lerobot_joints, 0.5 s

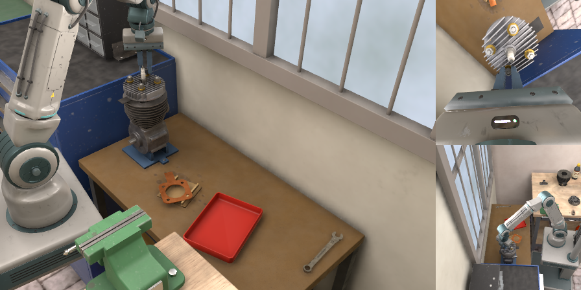R joints -2 21 35 102 -12 62 156, 472 237 281, -1 1 -100, -90 43 1, 12. Torso joints 502. Base. Camera -38 -881 943, 45 65 -61, 83 -56 2
{"j1.pos": -1.7, "j2.pos": 20.7, "j3.pos": 34.9, "j4.pos": 101.5, "j5.pos": -12.5, "j6.pos": 61.8, "j7.pos": 156.4, "grip.pos": 11, "t1.pos": 502.5, "forward.pos": 0.0, "left.pos": 0.0, "turn_left.pos": 0.0}

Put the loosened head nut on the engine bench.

{"j1.pos": 2.7, "j2.pos": 22.0, "j3.pos": 41.0, "j4.pos": 101.5, "j5.pos": -15.7, "j6.pos": 62.3, "j7.pos": 136.7, "grip.pos": 0, "t1.pos": 502.1, "forward.pos": 0.0, "left.pos": 0.0, "turn_left.pos": 0.0}
